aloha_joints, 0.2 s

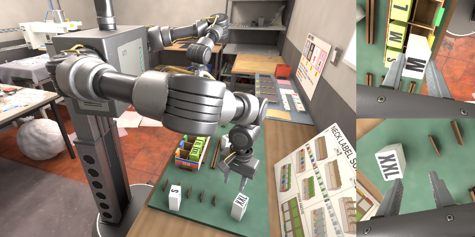R joints 94 26 -115 91 -67 4 -91, 550 -226 121, 0 0 -100, -91 42 1, 42. L joints 102 16 -111 132 -70 -3 107, 372 129 182, 1 1 -100, -99 12 -1, 33. Torso joints 799. Base. Camera 462 -705 648, -18 84 -51, 98 21 -1
[1.778, 0.279, -1.931, 2.309, -1.225, -0.054, 1.869, 0.30, 1.644, 0.452, -2.009, 1.583, -1.164, 0.067, -1.580, 0.38, 0.799, 0.000, 0.000, 0.000]

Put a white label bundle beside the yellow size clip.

[1.757, 0.259, -1.932, 2.319, -1.221, -0.074, 1.881, 0.21, 1.641, 0.485, -2.028, 1.483, -1.150, 0.095, -1.660, 0.38, 0.799, 0.000, 0.000, 0.000]
